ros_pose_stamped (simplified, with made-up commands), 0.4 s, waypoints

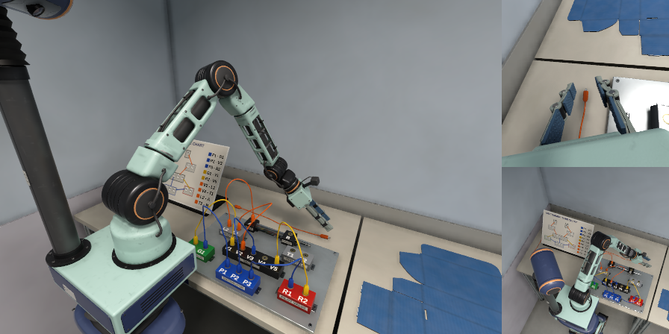R 537 -335 88, 29 -65 -71, -91 -41 0, 46. Base. Camera -251 -463 617, 80 46 -39, 51 -86 2
pose: {position: {x: 0.5370, y: -0.3350, z: 0.0884}, orientation: {x: 0.776, y: -0.502, z: 0.319, w: 0.209}}
gripper: {position: 0.0461}
base: {forward: 0.0000, left: 0.0000, turn_left: 0.000}

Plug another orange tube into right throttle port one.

pose: {position: {x: 0.5510, y: -0.3264, z: 0.0604}, orientation: {x: 0.773, y: -0.507, z: 0.318, w: 0.209}}
base: {forward: -0.0001, left: 0.0001, turn_left: 0.000}
